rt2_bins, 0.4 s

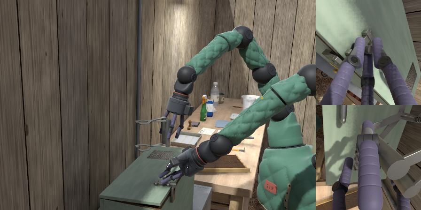R 592 -207 1315, 29 2 -96, 96 -1 29, 62. L 702 -30 1223, 54 -55 -64, 45 -46 77, 13. Camera 1268 1025 1800, -44 -86 -25, -90 44 3

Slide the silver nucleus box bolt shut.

0 128 128 106 128 128 128 153 130 125 129 128 128 128 255
